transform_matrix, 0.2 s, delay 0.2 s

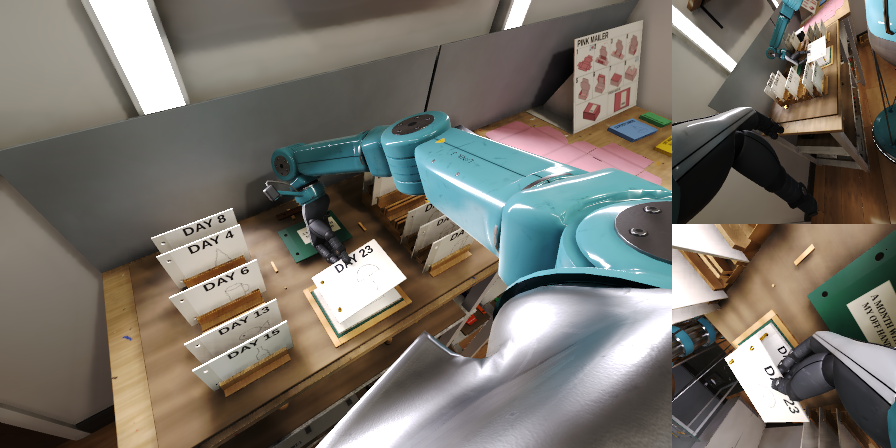R 369 -307 895, -99 5 -9, 9 2 -100, 0, tips 17 43 123, 22 58 125, 4 53 124. L 361 330 1055, 0 0 -100, -49 87 0, 96, tips 15 12 123, 21 -106 124, 4 -106 125. Base. Head -42 48. Camera 117 -53 1389, 50 -45 -74, -67 -74 0
right matrix: 0.046 0.089 -0.995 0.369 0.999 0.023 0.048 -0.307 0.027 -0.996 -0.088 0.895; gripper: 0.000; thumb: 0.017 0.043 0.123; index: 0.022 0.058 0.125; middle: 0.004 0.053 0.124
left matrix: -0.870 -0.493 0.002 0.361 -0.493 0.870 0.001 0.330 -0.002 0.000 -1.000 1.055; gripper: 0.096; thumb: 0.015 0.012 0.123; index: 0.021 -0.106 0.124; middle: 0.004 -0.106 0.125
base: 0.000 0.000 0.000
head: -0.738 0.831

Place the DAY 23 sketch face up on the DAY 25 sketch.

right matrix: 0.029 0.119 -0.993 0.369 0.999 0.018 0.031 -0.307 0.021 -0.993 -0.118 0.874; thumb: 0.015 0.056 0.118; index: 0.021 0.052 0.123; middle: 0.005 0.045 0.120
